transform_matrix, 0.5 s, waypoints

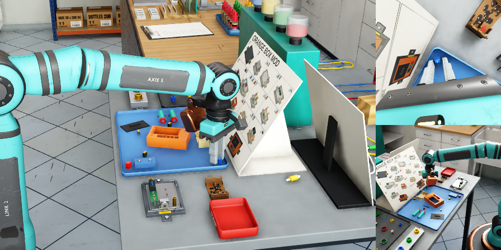R 596 171 23, 0 0 -100, -69 -72 0, 22. Camera 354 -1066 756, 11 89 -45, 99 -12 1
matrix: 0.720 -0.694 -0.003 0.596 -0.694 -0.720 -0.002 0.171 -0.001 0.003 -1.000 0.023; gripper: 0.022

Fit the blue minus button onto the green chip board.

matrix: 0.720 -0.694 -0.003 0.596 -0.694 -0.720 -0.001 0.171 -0.001 0.003 -1.000 0.030; gripper: 0.000
